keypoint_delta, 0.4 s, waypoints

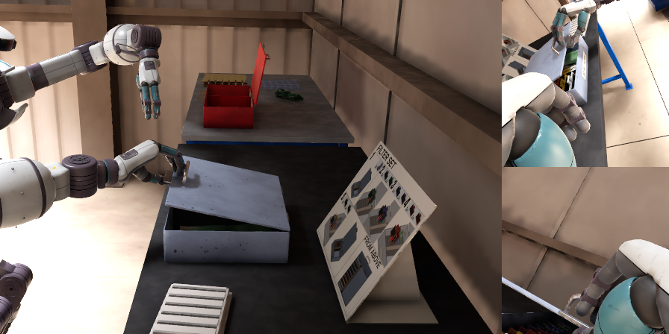R -194 523 1391, 62 62 48, 58 -77 26, 15, tips 21 41 153, 30 76 154, 6 76 154. L -327 464 1830, -1 100 0, -36 0 93, 69, tips 21 -13 153, 30 -103 154, 6 -103 154. Base. Camera 1535, 1 34 94, 100 -3 0

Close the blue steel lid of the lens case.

R495511501504495500498502499t500503500i500500500m500500500 L500500500498500504502500496t500500500i500500500m500500500 B500500500
